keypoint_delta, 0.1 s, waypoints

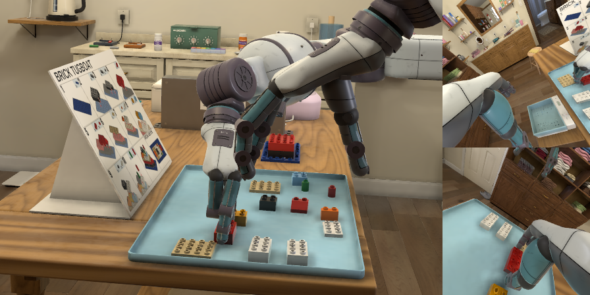R 22 409 1191, -1 100 -1, -12 -1 -99, 46, tips 22 13 153, 22 104 155, 8 54 93. L 111 223 895, 0 100 0, 100 0 7, 119, tips 22 14 152, 30 -130 154, 6 -130 154. Base. Camera 438, 1 23 97, 100 -4 0

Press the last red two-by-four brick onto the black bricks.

R500501500500500505499500496t500499500i500500500m500500500 L500500501500500499500500501 B500500500
